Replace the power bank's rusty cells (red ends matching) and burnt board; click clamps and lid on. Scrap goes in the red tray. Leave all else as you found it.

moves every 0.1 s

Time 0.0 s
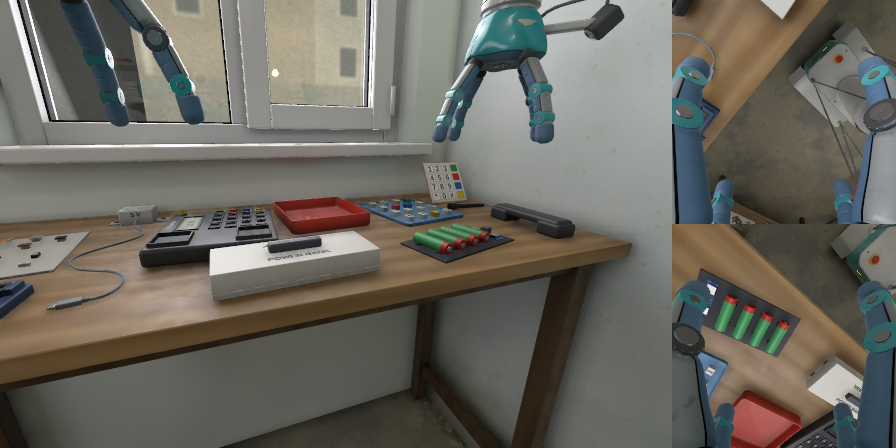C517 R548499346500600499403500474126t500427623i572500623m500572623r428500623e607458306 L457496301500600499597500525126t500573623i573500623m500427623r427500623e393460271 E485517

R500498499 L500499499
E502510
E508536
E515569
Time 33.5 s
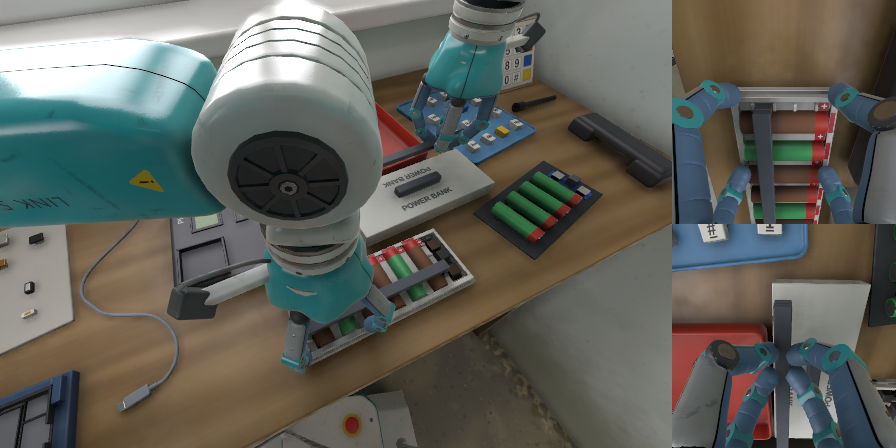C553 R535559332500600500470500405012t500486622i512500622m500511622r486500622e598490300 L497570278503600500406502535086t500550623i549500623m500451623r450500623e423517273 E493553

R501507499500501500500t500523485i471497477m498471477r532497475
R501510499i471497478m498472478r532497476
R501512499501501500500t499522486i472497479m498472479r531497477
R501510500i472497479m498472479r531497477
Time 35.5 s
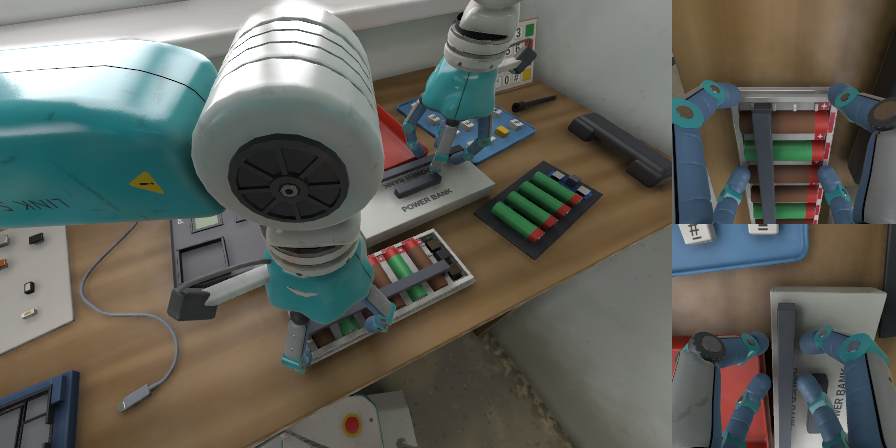C553 R535565332500600501469501405035t500475623i525500623m500524622r476500623e597493299 L497570278503600501406502535087t500550623i550500623m500450623r450500623e424517273 E493553

hold
hold
R500498500
R500496499
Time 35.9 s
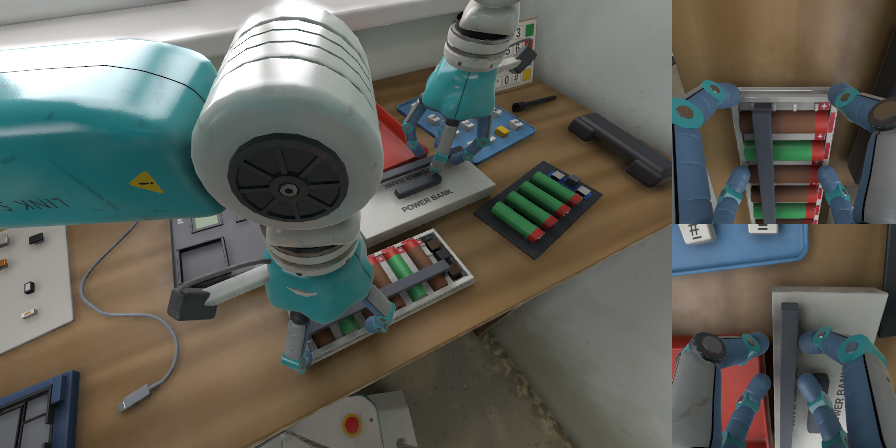C553 R535565332501600501469501405035t500476623i524500623m500524623r476500623e597493299 L497570278503600500406502535087t500550623i550500623m500450623r450500623e424517273 E493553

R500489498 Lm500492500
R499482494
R495480482
R490482468499501500500t500503500i496500500m500496500r503500500
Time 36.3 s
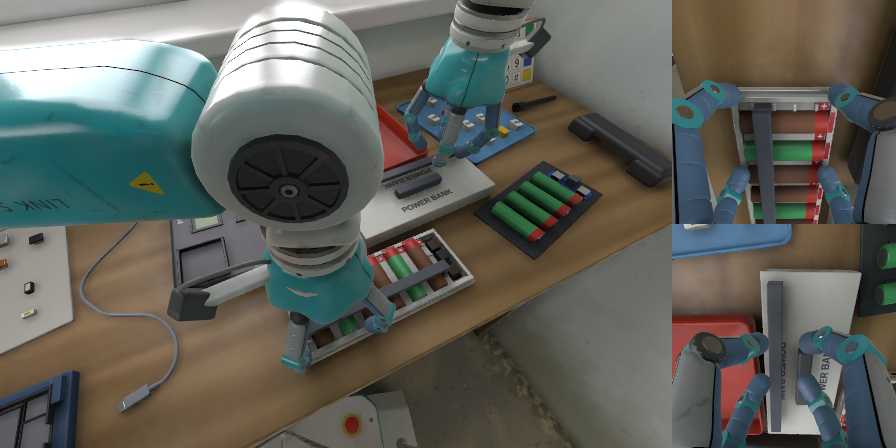C553 R533558327500600501469501405035t500476623i524500623m500524623r476500623e599491299 L497570278502600501406502535087t500550623i550500623m500450623r450500623e424517273 E493553

R486488457t500502500i495500499m500496499r503500500
R484494449t500504499i493500497m500493498r506500498
R482498445t500500501i498500500m500499500r501500500
R482500445499501501500t500503499i495500498m500495498r505500498
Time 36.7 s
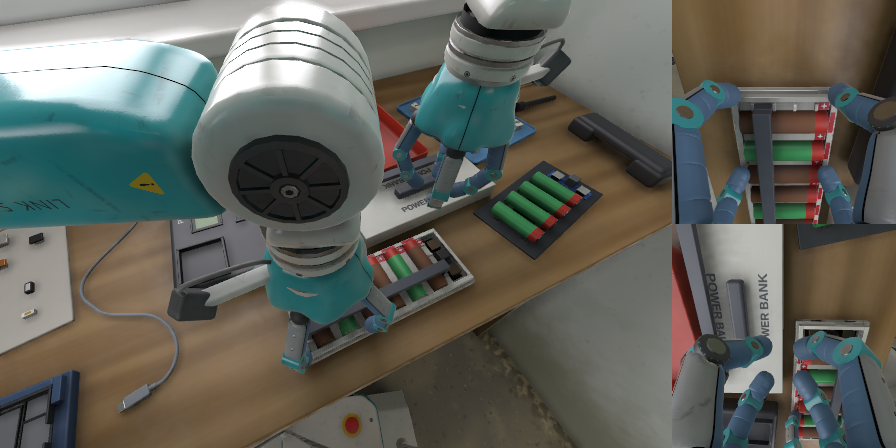C553 R526556305500600501468501405028t500478623i519500622m500520622r480500622e599493298 L497570278502600501406502535087t500550623i550500623m500450623r450500623e424517273 E493553

R483505448t500500501i502500501m500501501r499500501 Lm500493501
R486511453t500503499i497500499m500497499r503500499 Li501500500
R489513465t500500501i503500502m500502502r498500502 Li501500500r499500500
R493513477m500502501r499500501
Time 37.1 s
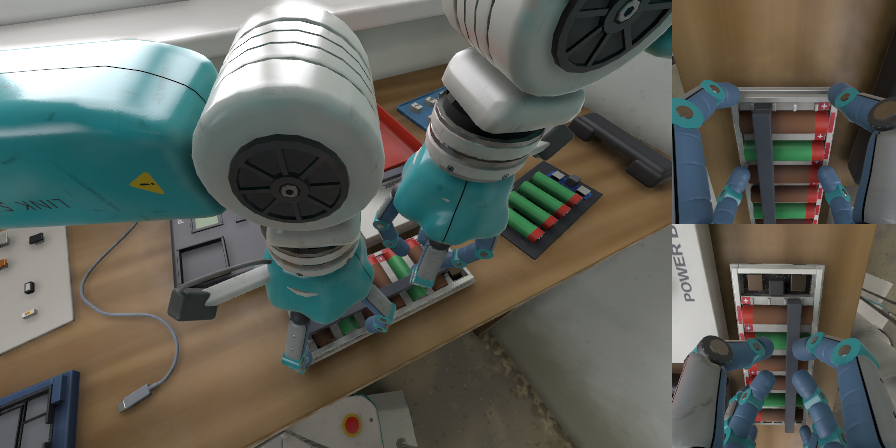C553 R521561287500600500467500406025t500480623i519500622m500519623r480500622e593501296 L497570278503600501406502535087t500550623i550500623m500450623r450500623e424517273 E493553

R497508489i503500501 Li499500500
R499502496500501500500 Li499500500
hold
hold
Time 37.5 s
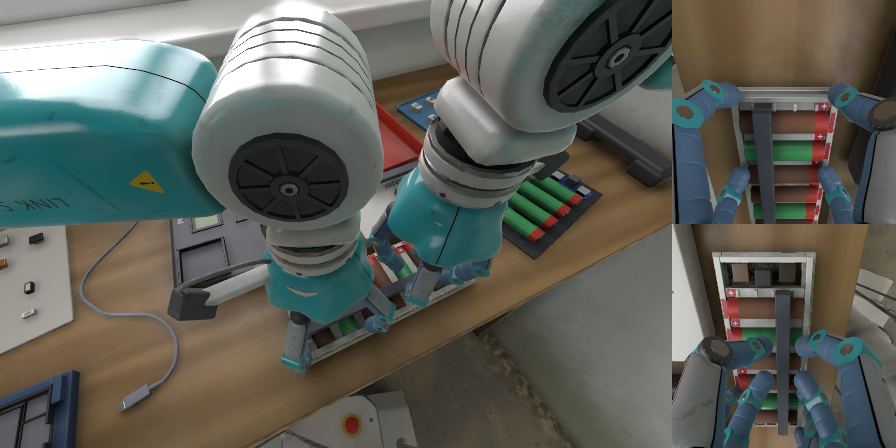C553 R520562285500600500466500406028t500480623i521500623m500521623r480500623e592503296 L497570278503600500406502535087t500550623i550500623m500450623r450500623e424517273 E493553

R502502501 Lm500494501
R502506501
R502510501
R501512501 L499507499
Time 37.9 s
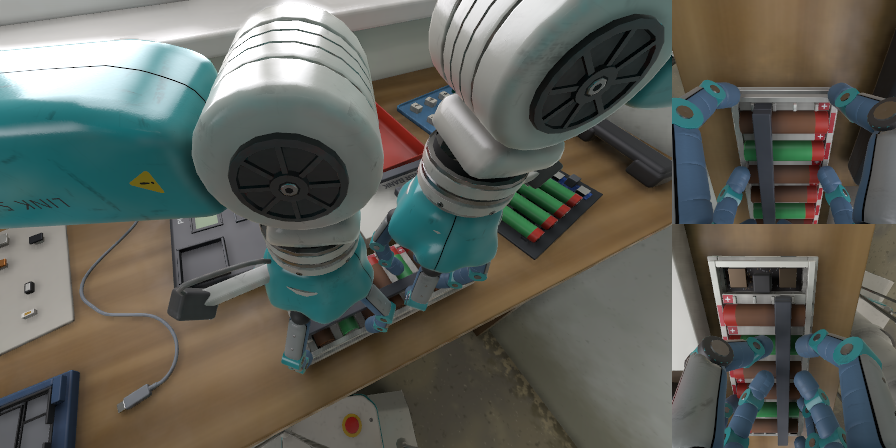C553 R520565286500600500466500406028t500480623i521500623m500521623r480500623e592504295 L497570278503600500406502535087t500550623i550500623m500450623r450500623e424517273 E493553

R501510501
R501506500
hold
R500500500
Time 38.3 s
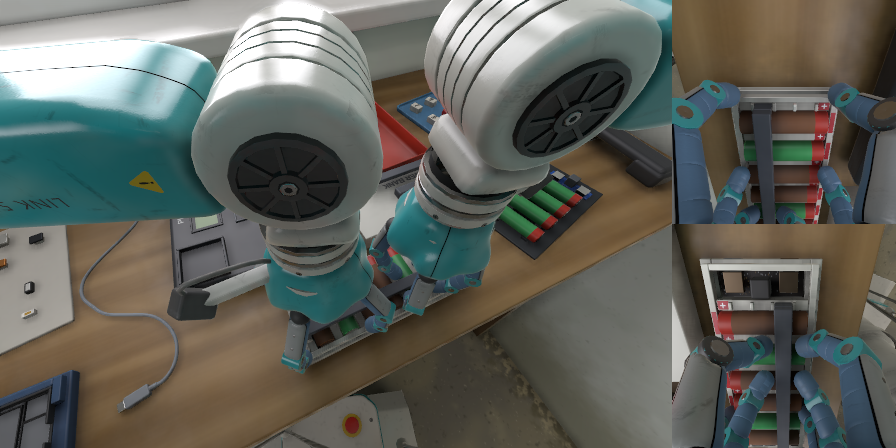C553 R521568286500600500466500406028t500480623i521500623m500521623r480500623e592506294 L497570278503600500406502535087t500550623i550500623m500450623r450500623e423517273 E493553

Rt500505500i496500500m500496500r504500500
Rt500506500i495500500m500495500 Lm500495501
Rt500506500m500495500r504500500
Ri495500500m500495500r505500500
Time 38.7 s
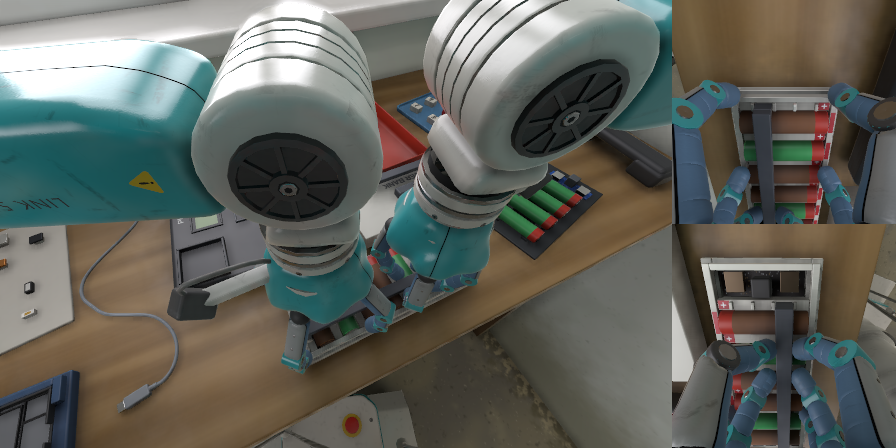C553 R520568286500600500466500406019t500484624i517500624m500516624r484500623e592506294 L497570278503600500406502535087t500550623i550500623m500450623r450500623e423517273 E493553

Rt500500499i495500500m500495500r505500500
Rt500502499i499500500m500499500r501500500
Rt500517490i479500487m500479487r520500487
Rt500530479i463500469m500463468r537500469
Rt500536468i457500452m500457451r543500452
Rt500534470i459500455m500458454r541500455
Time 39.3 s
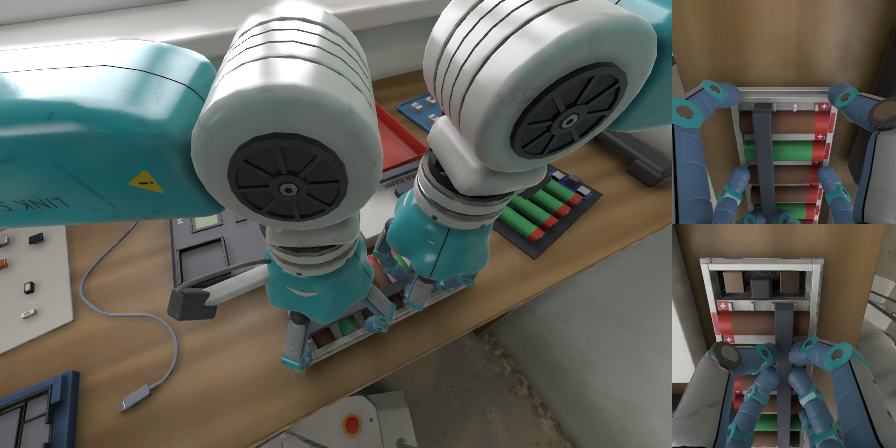C553 R521568286500600500466500406012t500488622i513500621m500513621r487500621e592506294 L497570278503600500406502535087t500550623i550500623m500450623r450500623e423517273 E493553

Rm500459456r540500457 Lm500496501
Rt500533471i459500456
Lt500499499
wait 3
Lt500501501
R500496499 Lr500500501
hold
Lm500497501
hold
hold
R500495500
R500494500
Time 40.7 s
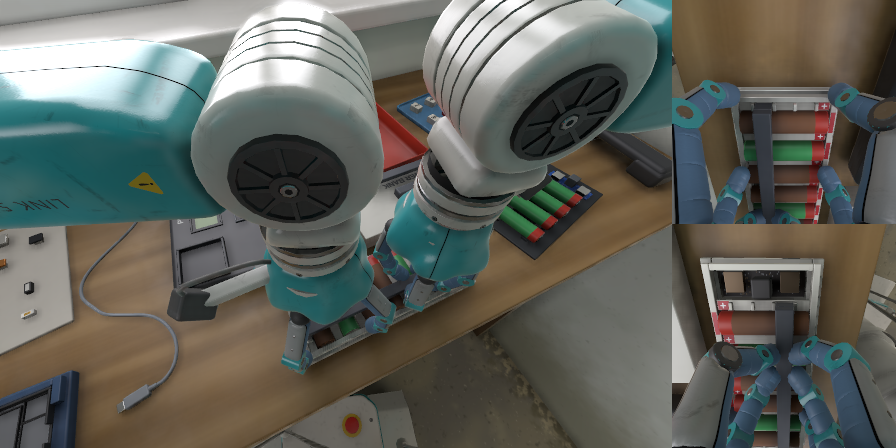C553 R520568286500600500466500406012t500488622i513500621m500513621r488500621e592506294 L497570278503600501406502535087t500550623i550500623m500450623r450500623e423517273 E493553

R500494500
R501496499
R501496500
R501495500
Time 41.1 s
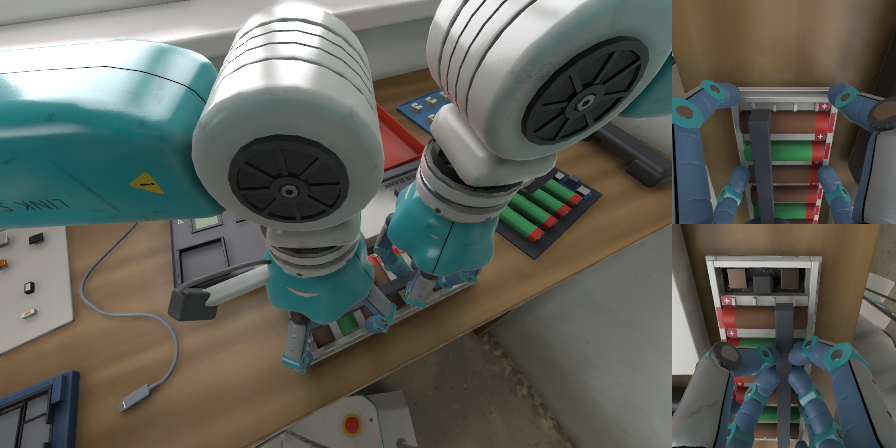C553 R520566286500600500466500406012t500488622i513500621m500513621r488500621e592505294 L497570278503600501406502535087t500550623i550500623m500450623r450500623e424517273 E493553

R500495500
R500495500 Lm500498501
R500496500
R501497500
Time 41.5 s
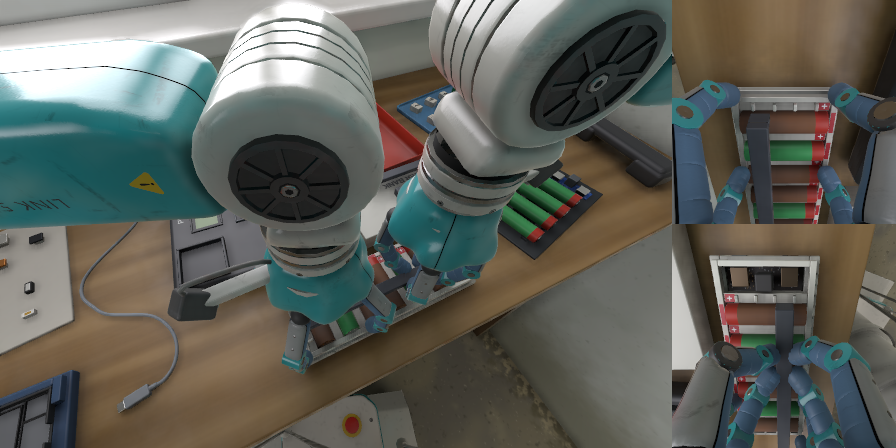C553 R520564286500600500466500406012t500488622i513500621m500513621r488500621e592504295 L497570278503600501406502535087t500550623i550500623m500450623r450500623e424517273 E493553

hold
hold
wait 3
R500500500
hold
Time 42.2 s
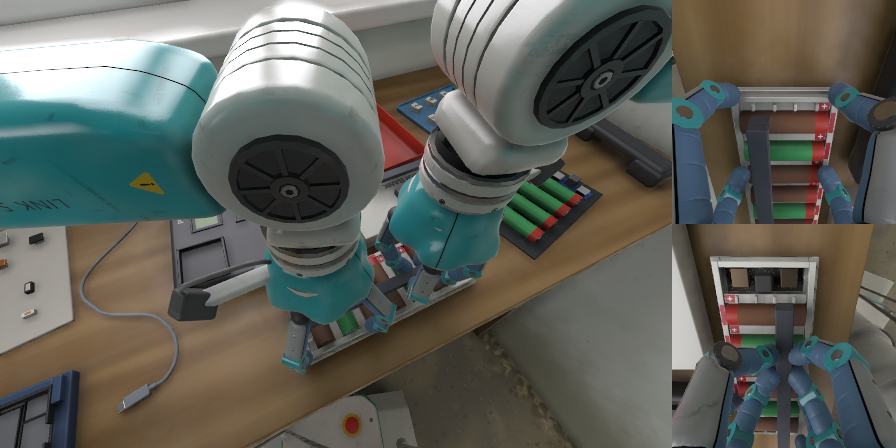C553 R521564286500600500466500406012t500488622i513500621m500513621r488500621e592504295 L497570278503600501406502535087t500550623i550500623m500450623r450500623e424517273 E493553

R500500500
hold
Lm500499501
Li500500501
R502496501
R505493504
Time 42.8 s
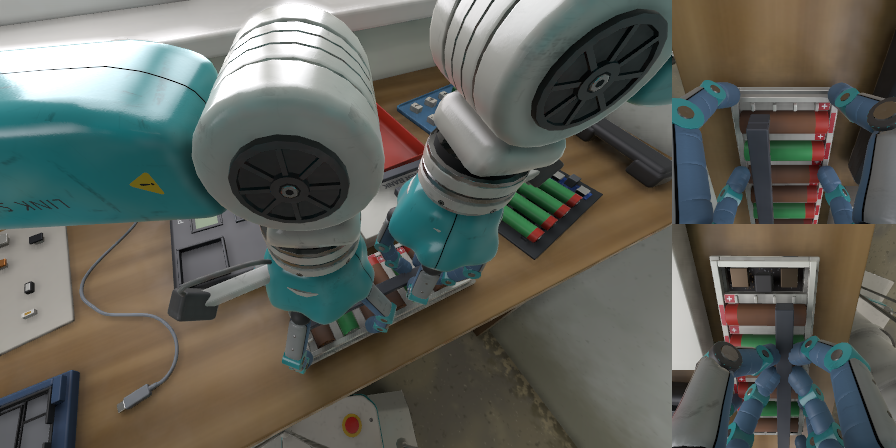C553 R521564286500600500466500406012t500488622i513500621m500513621r488500621e592504295 L497570278503600501406502535087t500550623i550500624m500450623r450500623e424517273 E493553

R513490510
R523488516 Li500500499
R533488522
R539489525
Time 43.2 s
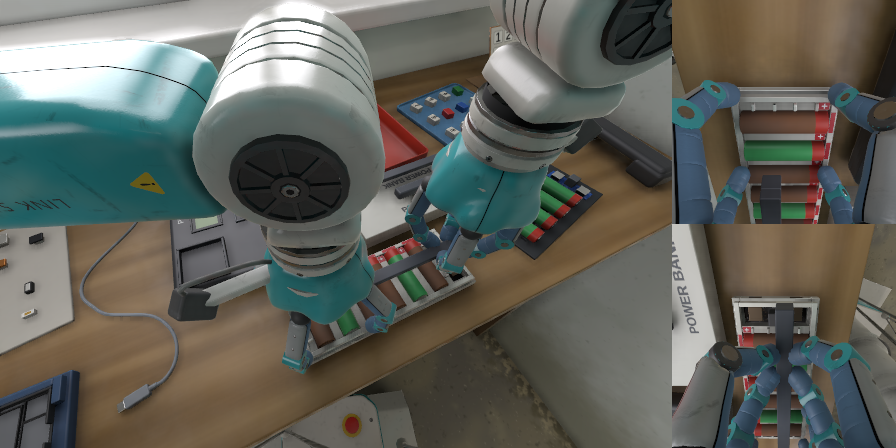C553 R530560292500600500466500406012t500488622i513500621m500513621r488500621e602498295 L497570278503600501406502535087t500550623i550500623m500450623r450500623e424517273 E493553

R540490527500499500500
R535489528
R522489532
R509490536500499500500
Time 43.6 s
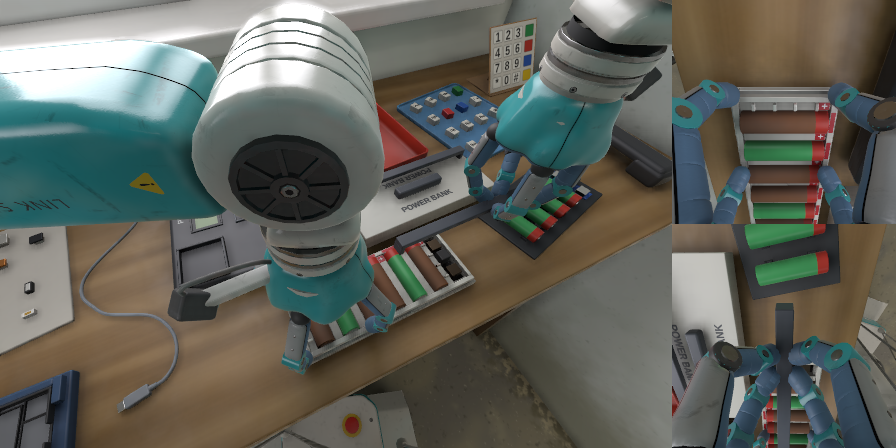C553 R543557302500600500468500405012t500488622i513500621m500513621r488500621e614489290 L497571276503600501406502534087t500550623i550500623m500450623r450500623e423518269 E493553

R500498538500498500500 Lm500500501r499500500
R496507535500498499500 Lr499500500
R496511526 Lr499500500
R497511516 Lr500500501
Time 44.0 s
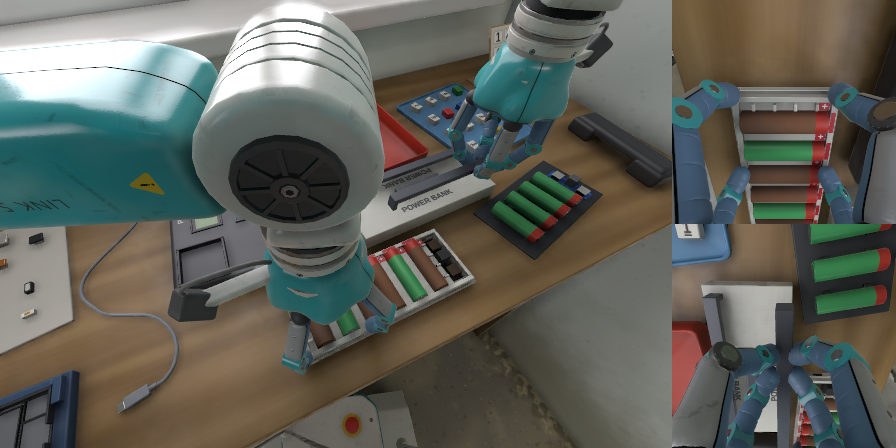C553 R543557319500600500469500405012t500488622i513500621m500513621r488500621e609487295 L497570278503600500406502535087t500550623i550500623m500450623r450500623e424517273 E493553

R499507507 Lr500500501
R500502502
hold
hold
R500503498t500531474i460499458m500460459r539499460 Lm500500502
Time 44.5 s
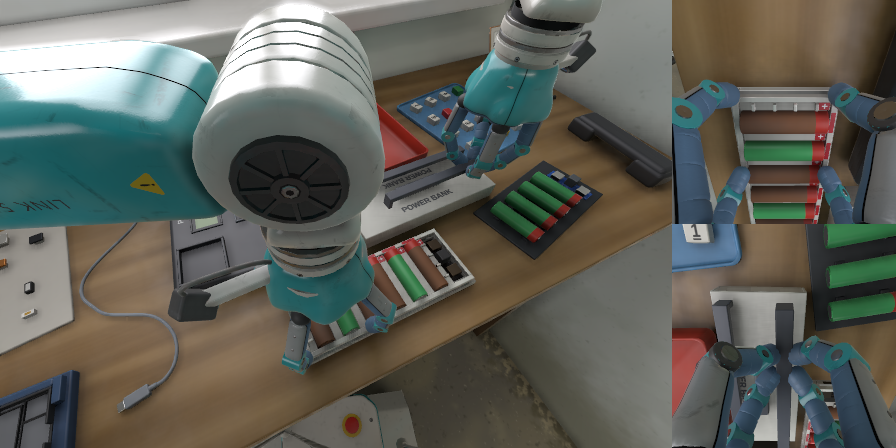C553 R542559321500600500469500405012t500488622i513500621m500513621r488500621e608488296 L497570278503600501406502535087t500550623i550500623m500450623r450500623e424517273 E493553

R499507496t500530476i461499461m500461462r538499463
R498511496500501501500i462499462m500462463r537499464
R498512496t500529477i462499463m500462464r537499465
R499509498t500529478i462499464m500462465r537499466
